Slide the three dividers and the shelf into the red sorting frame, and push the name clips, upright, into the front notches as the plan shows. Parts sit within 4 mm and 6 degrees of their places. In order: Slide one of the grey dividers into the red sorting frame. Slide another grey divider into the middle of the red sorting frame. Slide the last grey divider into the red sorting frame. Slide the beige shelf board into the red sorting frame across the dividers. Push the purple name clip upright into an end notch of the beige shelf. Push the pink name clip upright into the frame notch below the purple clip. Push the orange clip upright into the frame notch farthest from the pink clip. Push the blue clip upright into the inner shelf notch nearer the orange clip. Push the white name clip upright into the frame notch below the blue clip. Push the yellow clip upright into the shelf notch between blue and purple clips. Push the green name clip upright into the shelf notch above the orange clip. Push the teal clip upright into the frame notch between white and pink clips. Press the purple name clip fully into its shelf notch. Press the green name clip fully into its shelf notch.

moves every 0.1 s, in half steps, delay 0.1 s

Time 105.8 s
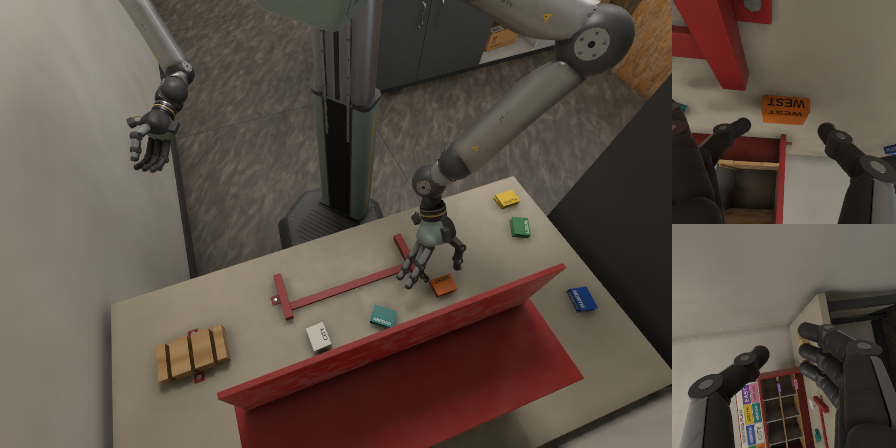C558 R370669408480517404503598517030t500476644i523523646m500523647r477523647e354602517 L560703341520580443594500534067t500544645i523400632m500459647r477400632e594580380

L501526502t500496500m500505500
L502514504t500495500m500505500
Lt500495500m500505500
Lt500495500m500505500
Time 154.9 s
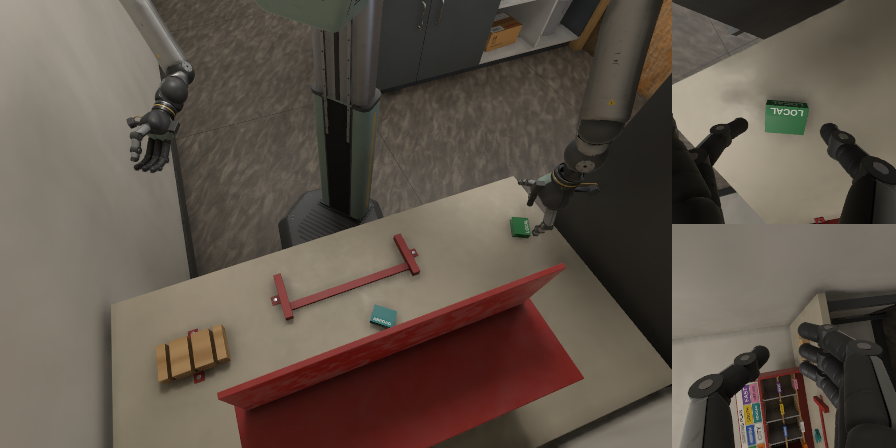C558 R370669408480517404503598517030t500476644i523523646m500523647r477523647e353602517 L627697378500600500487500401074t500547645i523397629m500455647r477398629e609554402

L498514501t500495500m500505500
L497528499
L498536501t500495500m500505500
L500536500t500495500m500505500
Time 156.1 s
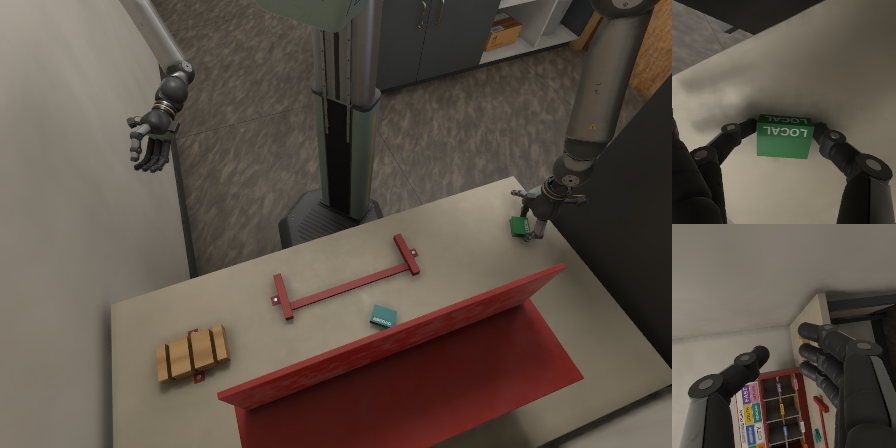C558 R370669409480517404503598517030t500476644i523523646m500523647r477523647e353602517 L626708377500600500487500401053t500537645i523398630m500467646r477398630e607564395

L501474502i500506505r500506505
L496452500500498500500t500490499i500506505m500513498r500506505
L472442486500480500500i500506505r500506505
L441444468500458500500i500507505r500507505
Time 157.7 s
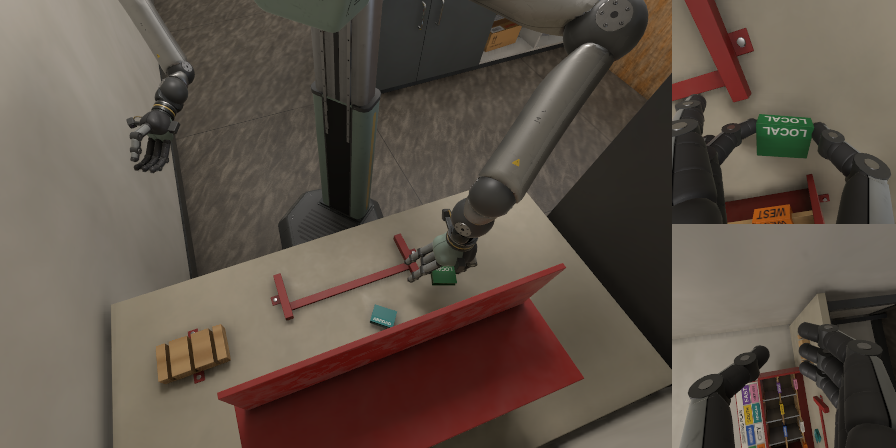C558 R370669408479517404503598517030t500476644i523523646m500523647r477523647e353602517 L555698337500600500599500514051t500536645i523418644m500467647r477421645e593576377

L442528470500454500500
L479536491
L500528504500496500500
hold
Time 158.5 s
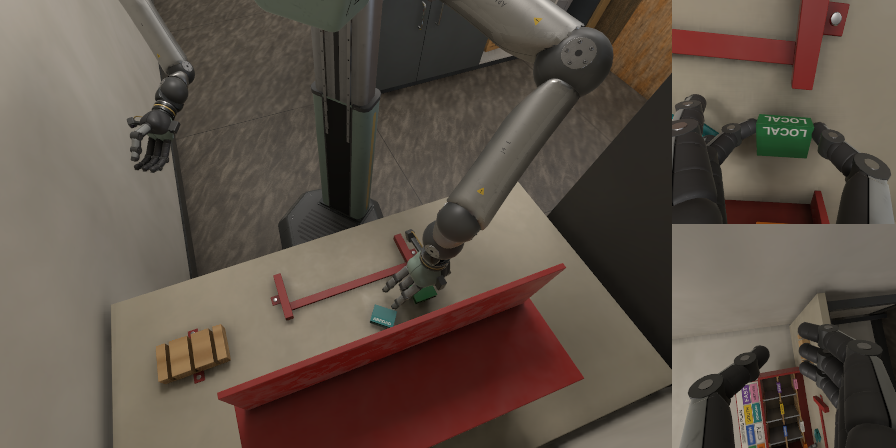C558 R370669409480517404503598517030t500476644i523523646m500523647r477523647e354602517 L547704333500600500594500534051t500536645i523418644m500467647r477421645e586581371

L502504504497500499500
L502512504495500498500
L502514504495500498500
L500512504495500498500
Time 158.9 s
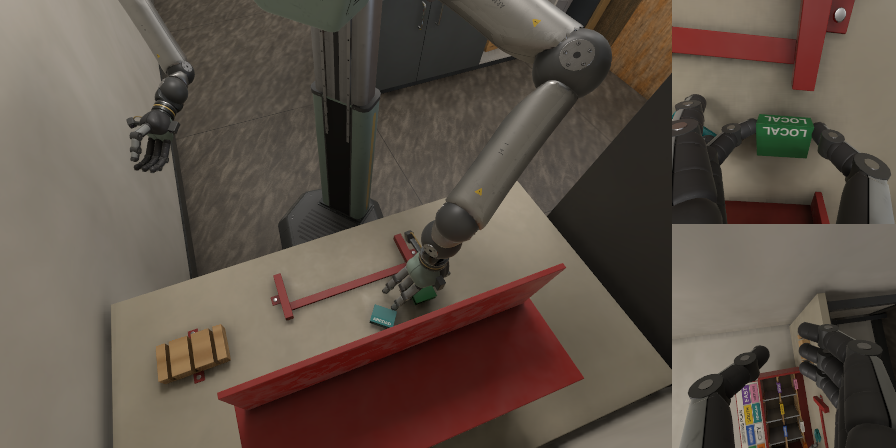C558 R370669409480517404503598517030t500476644i523523646m500523647r477523647e354602517 L547706333500600497594501534051t500536645i523418644m500467647r477418644e586582371

L502510504
hold
hold
hold
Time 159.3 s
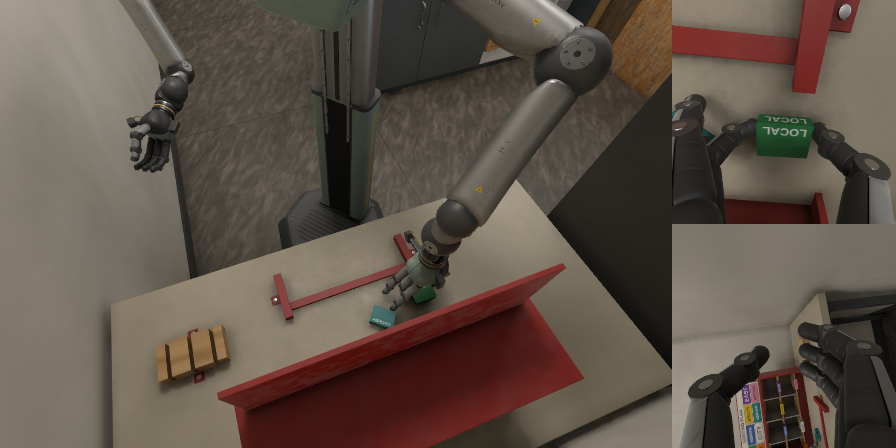C558 R370669409480517404503598517030t500476644i523523646m500523647r477523647e354602517 L548707333500600495594502535051t500536645i523418644m500467647r477416643e586582372

Lt500495499m500507499r500502501
L500506504t500499500m500501500r500500499
Lt500501500m500499500r500501500
L499504503t500501500r500501501
Lt500501500m500499500r500501501
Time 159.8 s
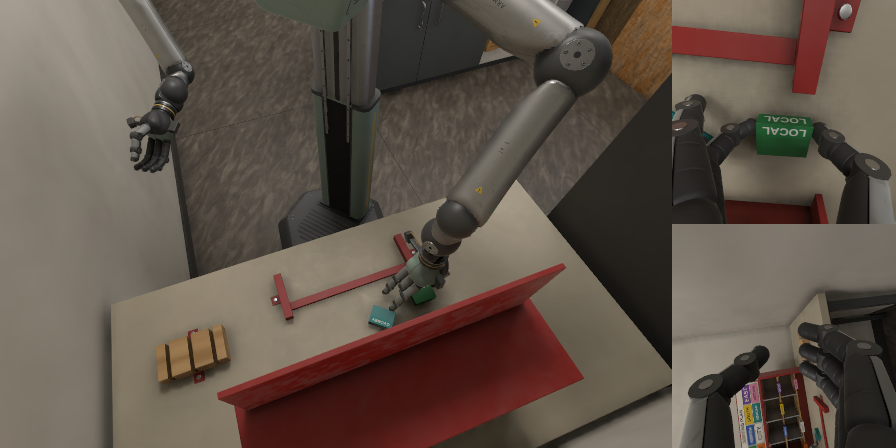C558 R370669409480517404503598517030t500476644i523523646m500523647r477523647e354602517 L548707333500600495594502535054t500537645i523418644m500465647r477414641e586582372

Lt500502500
Lt500506500i500499499m500495500r500503502
Lt500508500i500489493m500492500r500496497
Lt500508500i500485490m500491500r500489492
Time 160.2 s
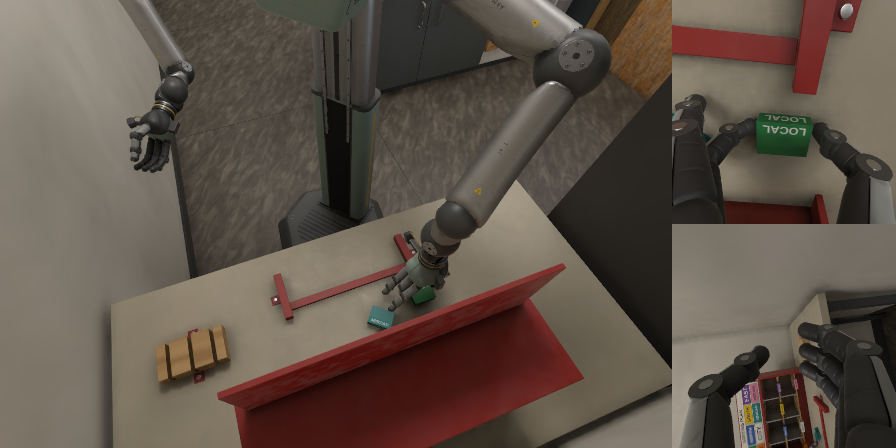C558 R370669409480517404503598517030t500476644i523523646m500523647r477523647e354602517 L547708333500600495594501535057t500539645i523418644m500464647r477412640e586582372

L501498502i500484489r500488491
L501476502i500489492r500489491
L500456504496500497500i500493494r500494495
L499458510480500493500
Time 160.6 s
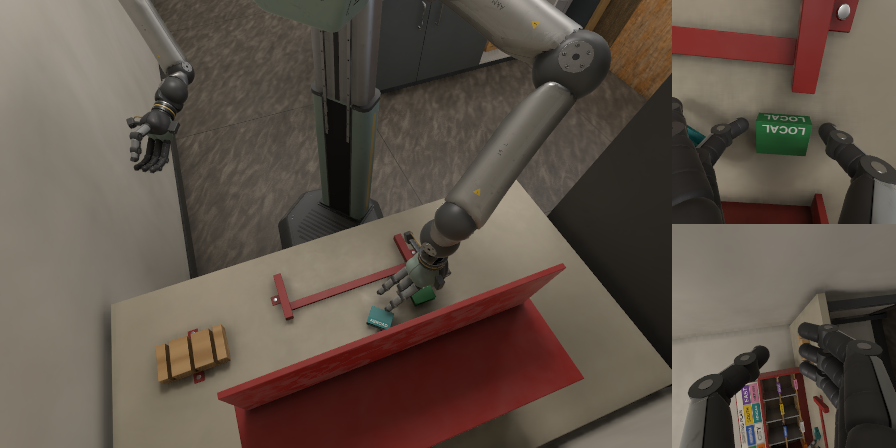C558 R370669408480517404503598517030t500476644i523523646m500523647r477523647e354602517 L547706333501600496594500534073t500546645i523401633m500456647r477401632e586582372

L494470515465500487500
L493480520456500483500i500496497
L492488518456500483500
L494492517457500485500i500497497
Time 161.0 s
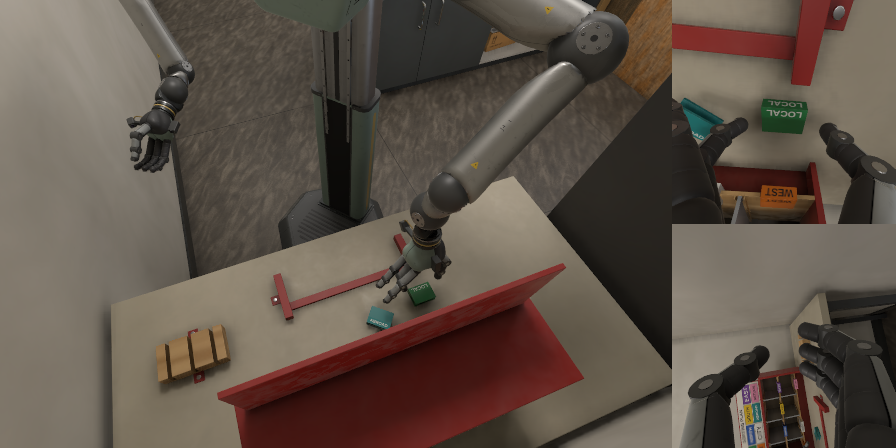C558 R370669409480517404503598517030t500476644i523523646m500523647r477523647e354602517 L547699335511595470594500534074t500546645i523399631m500455647r477398629e592579376

L494492515457500485500
L496494514465500487500
L499494510477500492500r500499500
hold
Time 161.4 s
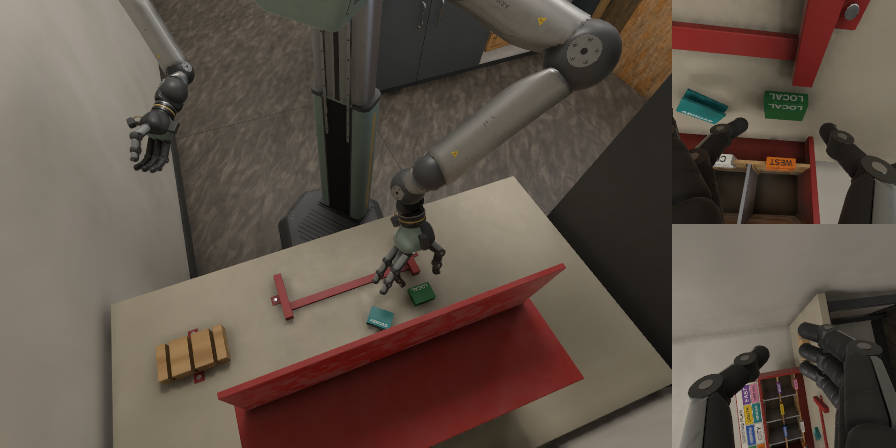C558 R369669409480517404503598517030t500476644i523523646m500523647r477523647e354602517 L546698337519583448594500534074t500546645i523397629m500455647r477398629e591582376

hold
hold
hold
hold
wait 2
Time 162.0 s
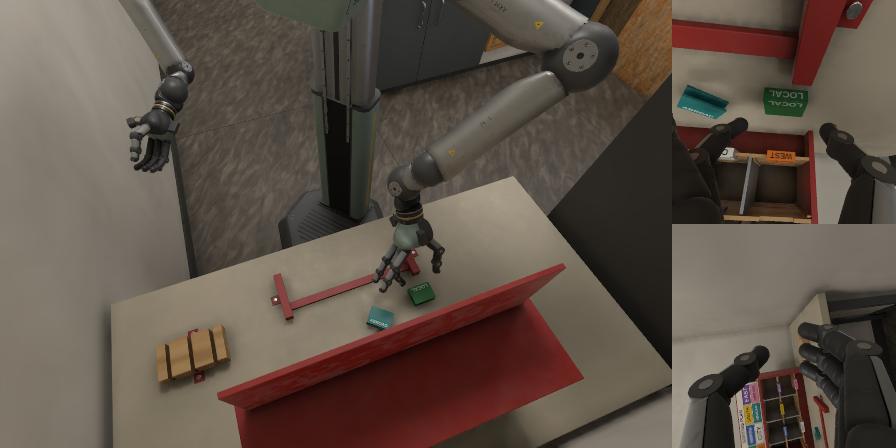C558 R370669409480517404503598517030t500476644i523523646m500523647r477523647e354602517 L546697337520580444594500534074t500546645i523397629m500455647r477397629e591582376

hold
L503512496t500497500m500503500
L504528491t500495500m500505500
L502536492499500498500
L503536496t500495500m500505500e478520485
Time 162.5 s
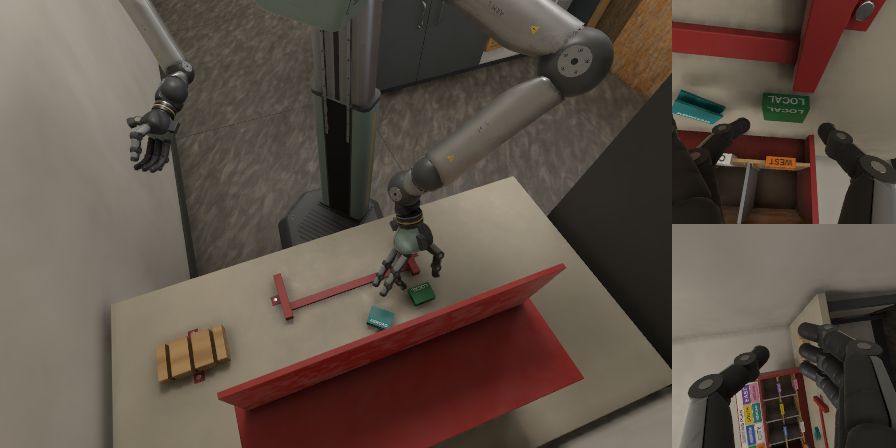C558 R370669409480517404503598517030t500476644i523523646m500523647r477523647e354602517 L546702336521580444594500534067t500543645i523397629m500459647r477397629e589585375

L502532499t500495500m500505500
L500526500t500495500m500505500
L499516503t500495500m500505500
Lt500495500m500505500
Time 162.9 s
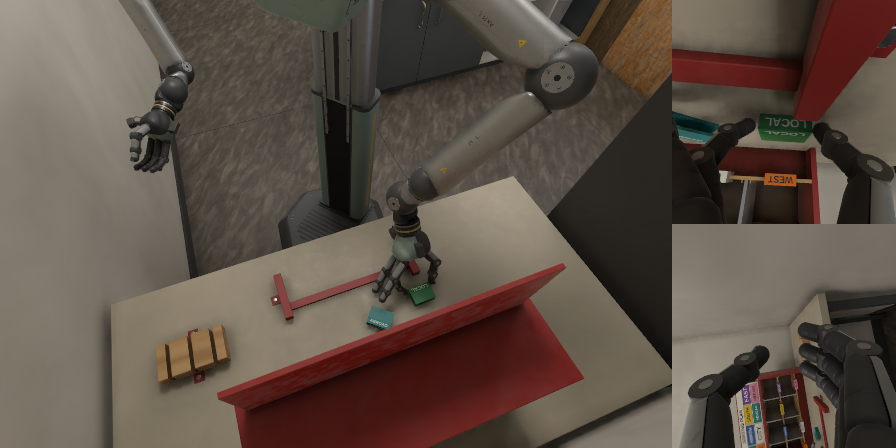C558 R369669408480517404503598517030t500476644i523523646m500523647r477523647e354602517 L546708335521580443594500534058t500539645i523397629m500464647r477397629e586588373

Lt500495500m500505500
Lt500499500m500502500
Lt500496499i500502502m500507498r500502502
L501494502t500493498i500506505m500512497r500506505
L501476502t500491498m500514497
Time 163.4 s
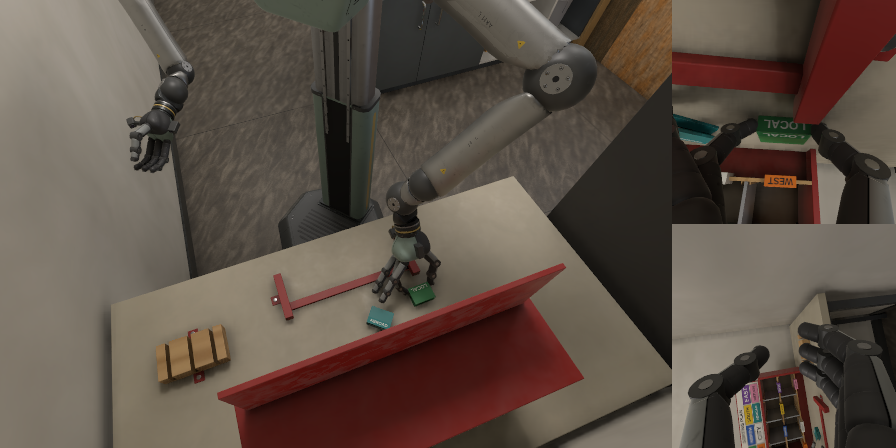C558 R369669409480517404503598517030t500476644i523523646m500523647r477523647e354602517 L546708335521580444594500534052t500536645i523399631m500467646r477399631e586588373

L503452501i500506505r500506505
L504426495t500491499i500506505m500514498r500506505
L507408487i500507505r500506505
L511396471i500507505r500507505
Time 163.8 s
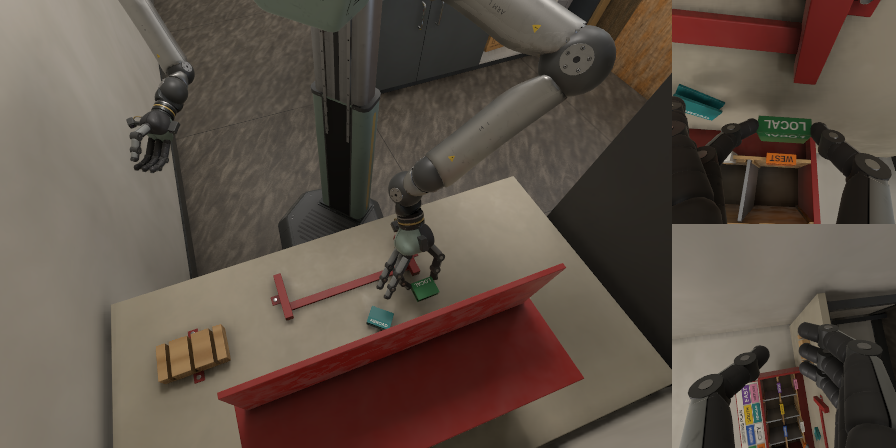C558 R370669409480517404503598517030t500476644i523523646m500523647r477523647e354602517 L546696334521580443594500534051t500536645i523405636m500467646r477405636e590583376

L517394461i500507504
L521398454i500507504
L521412452i500506504r500503502
L520446453i500506503
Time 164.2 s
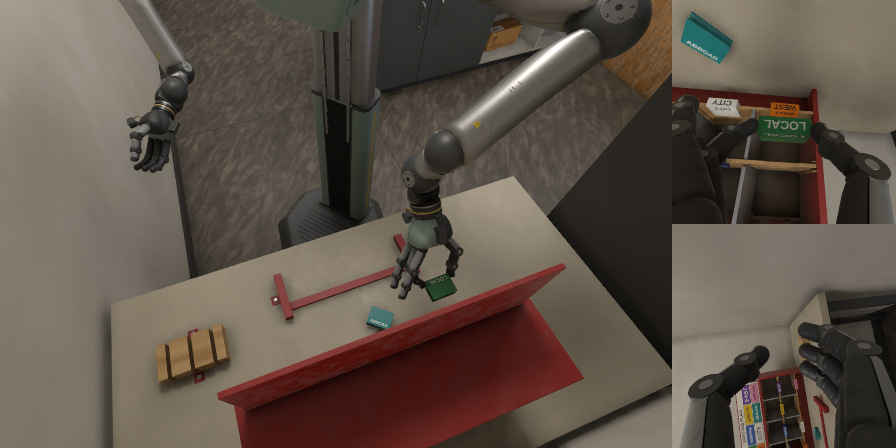C558 R370669409480517404503598517030t500476644i523523646m500523647r477523647e354602517 L550674326521580444594500534051t500536645i523414641m500467647r477411640e597572381

L518478458
L510498476
Li500503501
hold
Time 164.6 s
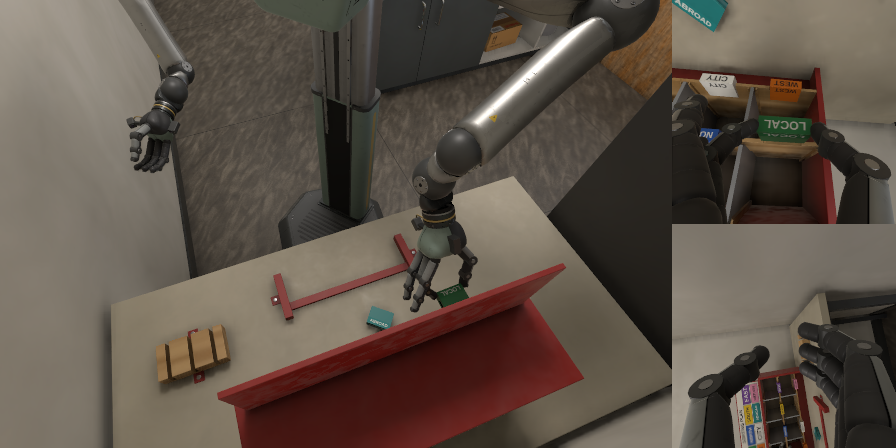C558 R370669408480517404503598517030t500476644i523523646m500523647r477523647e354602517 L553670318521580444594500535051t500536645i523419644m500467647r477413641e599569383

L500498504
hold
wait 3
L499498503
hold
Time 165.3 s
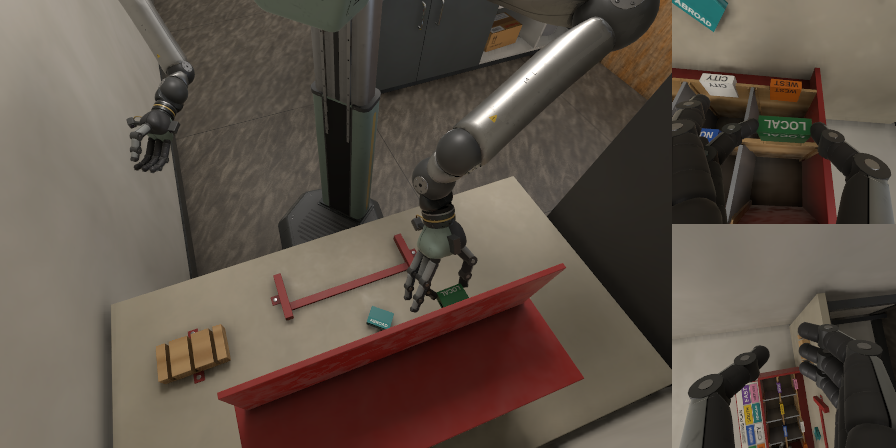C558 R370669408480517404503598517030t500476644i523523646m500523647r477523647e354602517 L553670318521580444594500535051t500536645i523421645m500467647r477413641e599569383

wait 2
L508500489495510498500
L516500475489518497500
L522496465492514498500
L522496461496506500500
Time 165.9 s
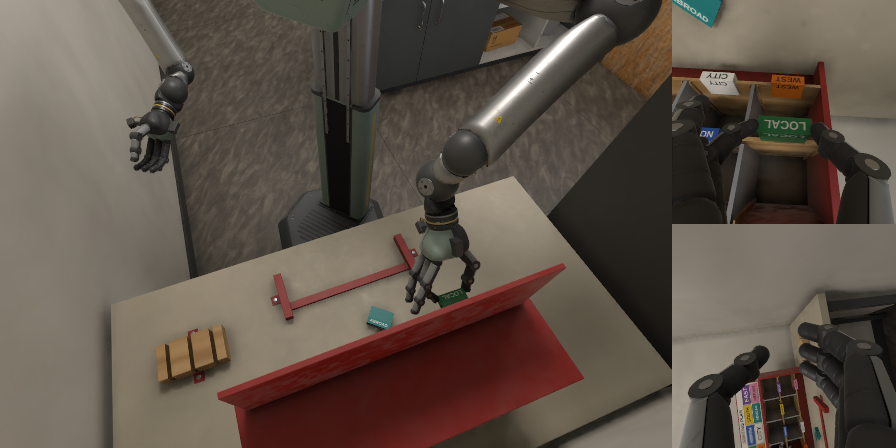C558 R369669408480517404503598517030t500476644i523523646m500523647r477523647e354602517 L554670315518578440596500528051t500536645i523421645m500467647r477413641e600568385

L515498462
L511498471
L508498486
L508498498
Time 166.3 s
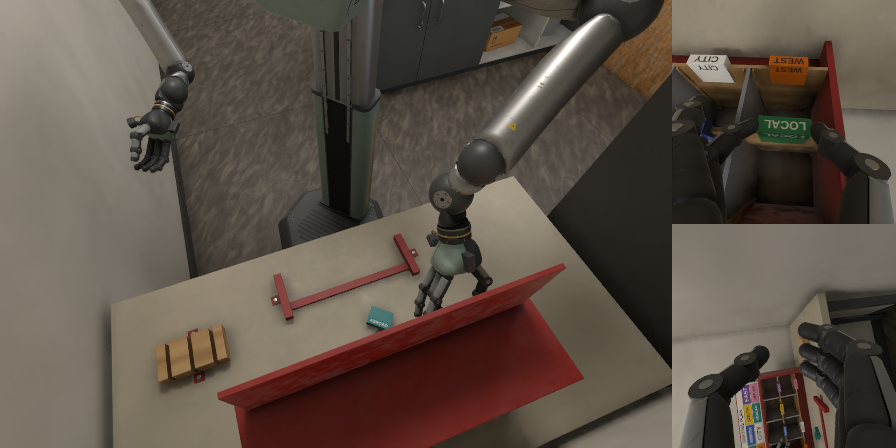C558 R370669408480517404503598517030t500476644i523523646m500523647r477523647e354602517 L558670307517577438597500526051t500536645i523421645m500467647r477413641e600568385

L506498499500492500500
L503498496500486500500
L500498496499490498500
hold
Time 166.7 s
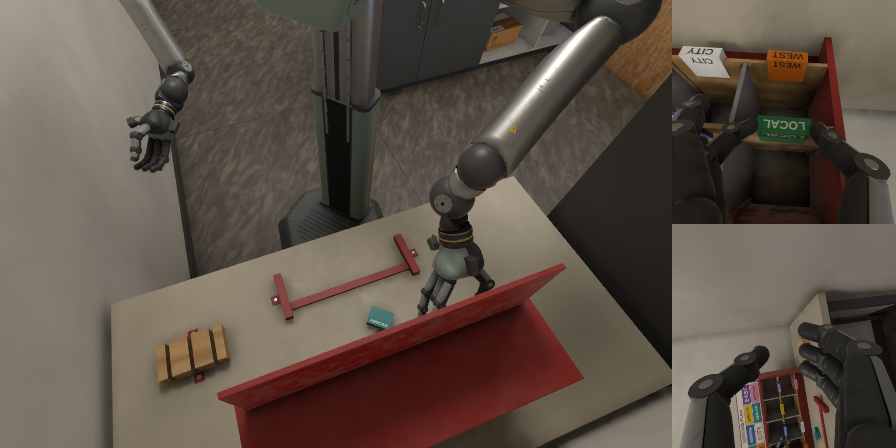C558 R370669409479517404503598517030t500476644i523523646m500523647r477523647e354602517 L559670306519577439595500531051t500535645i523421645m500466647r477413641e599569384

L501498502500498500500
hold
L500498504
Lt500494499m500511498
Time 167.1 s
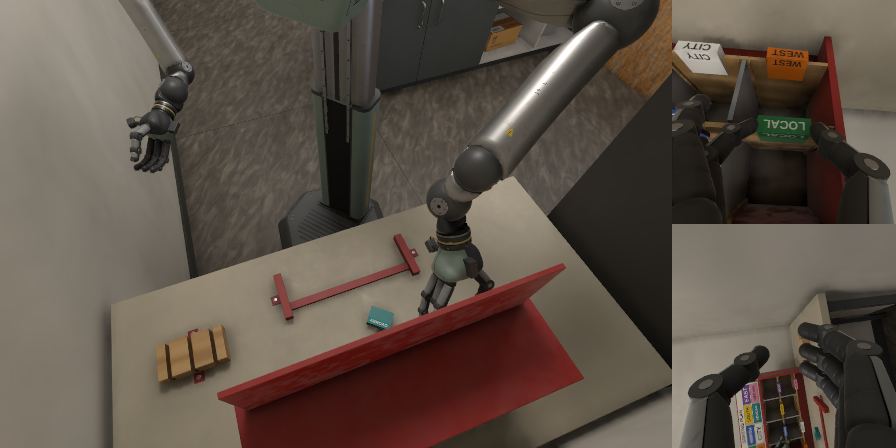C558 R370669408480517404503598517030t500476644i523523646m500523647r477523647e354602517 L559670305521576439594500533051t500535645i523421645m500467647r477413641e599569383

Lt500498500m500504500
L500498504t500501500m500499500
hold
Lt500501500
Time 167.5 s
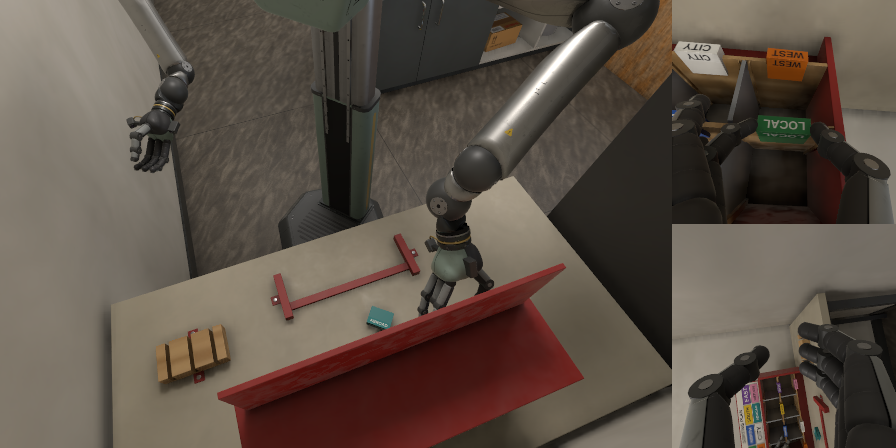C558 R370669409480517404503598517030t500476644i523523646m500523647r477523647e354602517 L559670306521576439594500533053t500536645i523421645m500465647r477413641e599569383

Lt500501500m500499500
Lt500503500m500498500
Lt500507500i500492496m500493500r500495496
Lt500510500i500486492m500491500r500492494
Lt500508500i500486492r500491494
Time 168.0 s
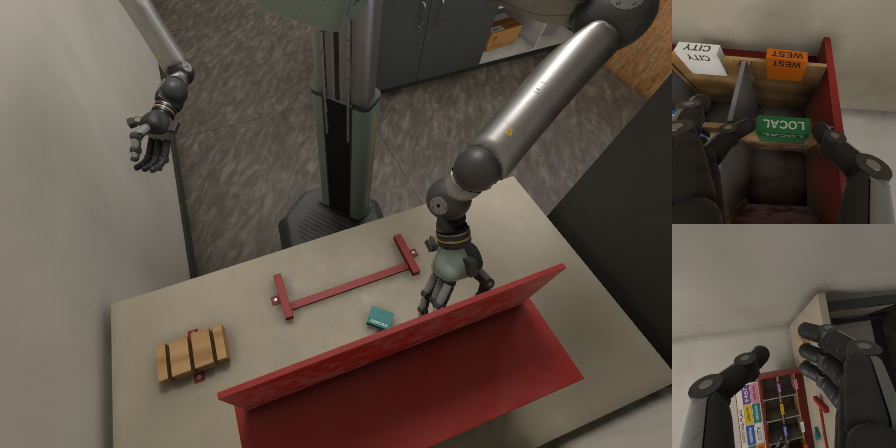C558 R370669409480517404503598517030t500476644i523523646m500523647r477523647e354602517 L559670306521576439594500533062t500540645i523418643m500460647r477412640e599569383

L498498505i500487491m500496499r500489492
L492498523i500489492r500491493
L485500543500502500500i500491493
L468508559506506499500r500497497
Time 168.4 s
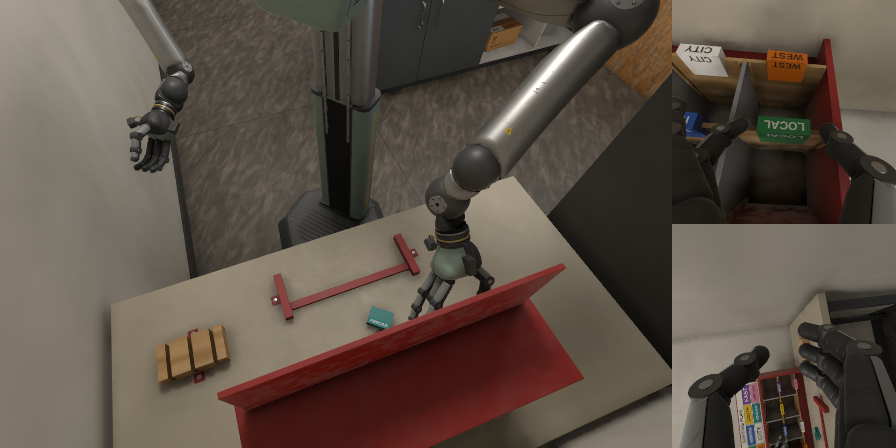C558 R370669408480517404503598517030t500476644i523523646m500523647r477523647e354602517 L557670309521577439595500533073t500546645i523401632m500455647r477400631e599569383

L451518564512514498500
L435538536524526498500r500499499
L430556502532536496500r500497497
L428564485533544498500e452532451
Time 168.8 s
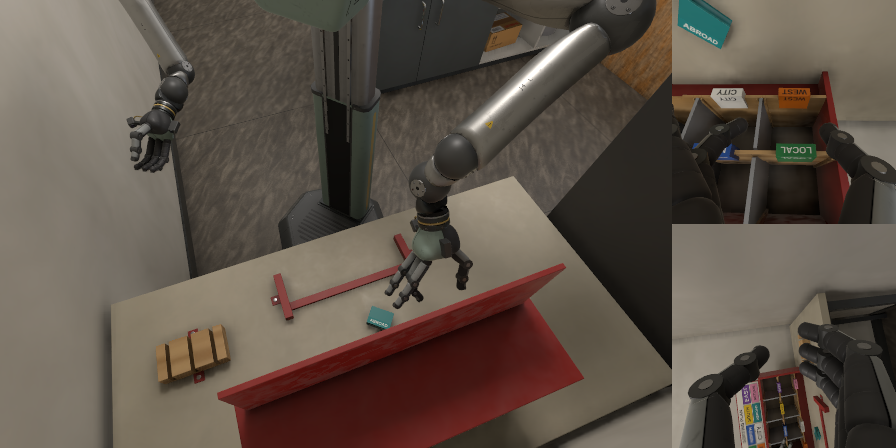C558 R370669409480517404503598517030t500476644i523523646m500523647r477523647e354602517 L548675318516582445598496522074t500546645i523398630m500455646r477400632e597571381

L428564481533546502500
L429560480530546504500
L433558487528544505500
L449544490519536505500
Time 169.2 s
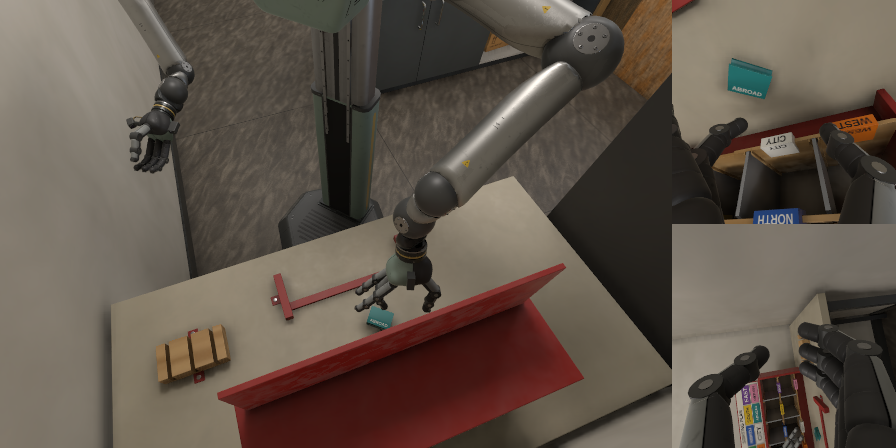C558 R369669408480517404503598517030t500476644i523523646m500523647r477523647e353602517 L532689314501593464599494487074t500547645i523398630m500455646r477400631e586579371

L465530494512524505500
L483514498506512503500
hold
hold
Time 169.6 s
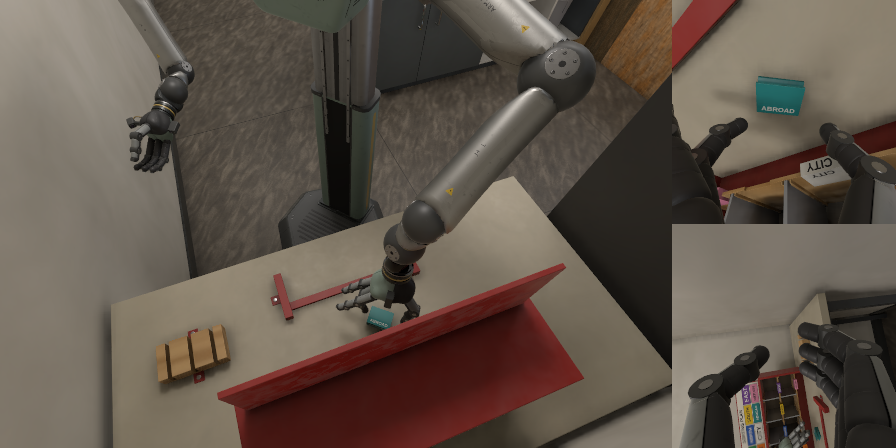C558 R369669408480517404503598517030t500476644i523523646m500523647r477523647e353602517 L523697313492597475595500468074t500547645i523398630m500455646r477400631e579583366

hold
L501498502500500500500
L499502503t500499500m500502500r500498498
L495514498500502500500t500495500m500505500
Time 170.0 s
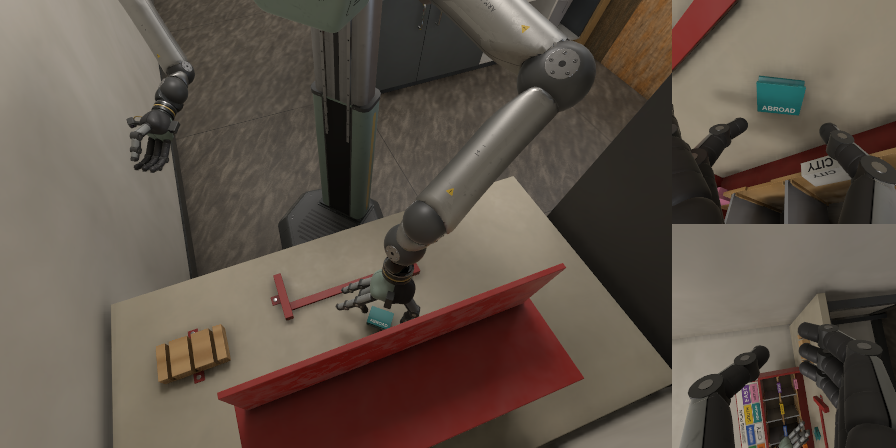C558 R370669409480517404503598517030t500476644i523523646m500523647r477523647e353602517 L523697313491597475594500467074t500547645i523398630m500455646r477400631e579583366

L489526497500504500500m500505500
L487534498m500505500
L492534498500502500500t500496500m500505500r500497497
L496532500t500495500m500505500
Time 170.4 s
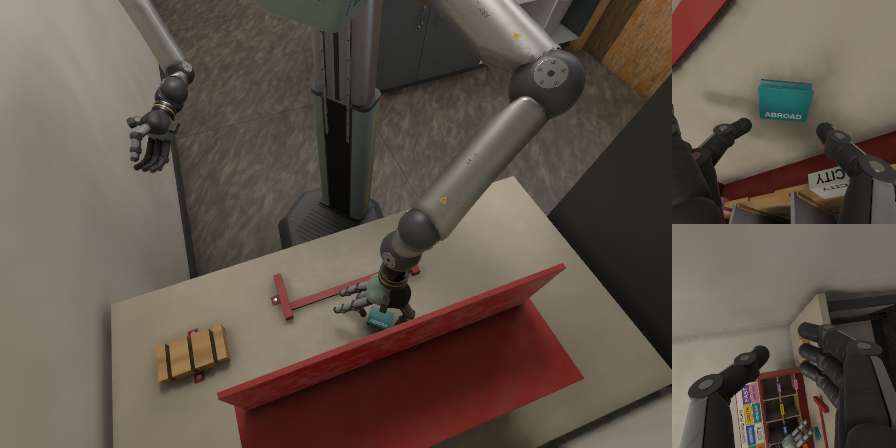C558 R369669409480517404503598517030t500476644i523523646m500523647r477523647e353602517 L521703312491597476594500465065t500542645i523398630m500460646r477401632e575587364

L499526503m500505500
L500514504t500495500m500505500
Lt500495500m500505500
L501498502t500495500m500505500
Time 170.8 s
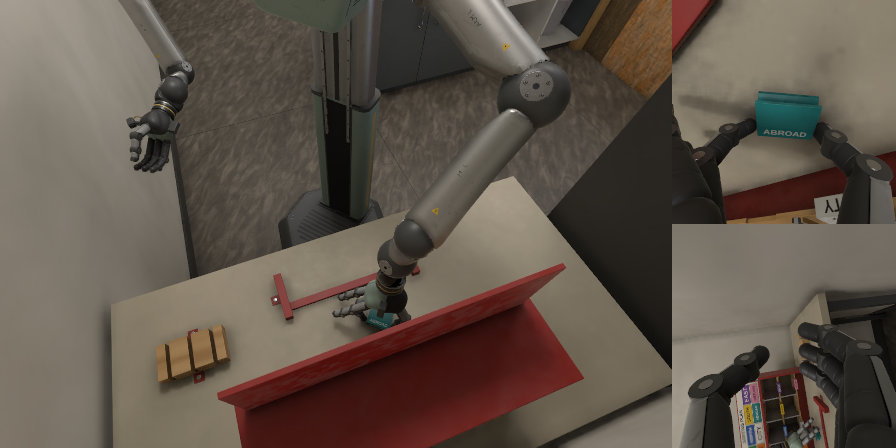C558 R370669409480517404503598517030t500476644i523523646m500523647r477523647e353602517 L520708312491597476594500465054t500537645i523398630m500466646r477401632e573589364

Lt500498500m500503500
Lt500496499i500502502m500508499r500498498
L501494502t500492498i500506505m500513497r500502501
L501474502m500514497r500505504
L504450503500504500500t500490498i500506505m500515497r500505504
L527440515503522496500i500506505m500514497r500504503
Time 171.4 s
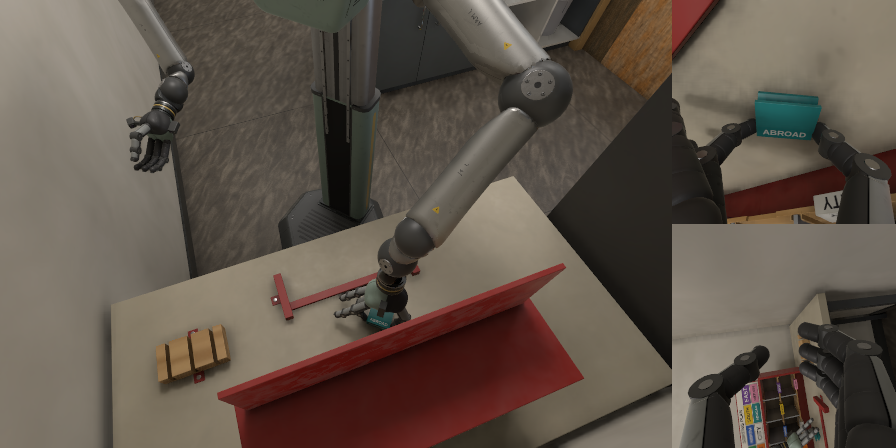C558 R369669408480517404503598517030t500476644i523523646m500523647r477523647e353602517 L520704312491597476594500465051t500536645i523403634m500467646r477407637e575587365

L554446532505544493500i500507505
L578470546506564494500r500502502
L591490553506576494500
L597500556507582496500i500505503
